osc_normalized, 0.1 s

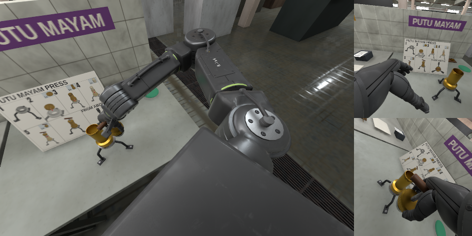R 435 -60 229, 0 0 -100, 93 36 0, 52, tips 12 10 105, 18 75 105, 3 74 105, -11 69 102, -23 70 92. L 442 272 281, 6 -70 -71, -100 -9 1, 81, tips 13 10 103, 18 -89 104, 3 -90 105, -11 -90 102, -24 -88 86. Base. Camera 102 -52 630, 38 -42 -82, -74 -68 0

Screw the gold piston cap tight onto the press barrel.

[0.065, 0.053, 0.074, -0.015, 0.003, -0.104, 0.10, 0.000, 0.000, 0.000, 0.000, 0.000, 0.000, 0.000, 0.000, 0.000, 0.000, 0.000, 0.000, 0.000, 0.000, 0.000, 0.002, 0.002, -0.001, 0.000, 0.000, 0.000, -1.00, 0.000, 0.000, 0.000, 0.000, 0.000, 0.000, 0.000, 0.000, 0.000, 0.000, 0.000, 0.000, 0.000, 0.000, 0.000, 0.000, 0.000, 0.000]
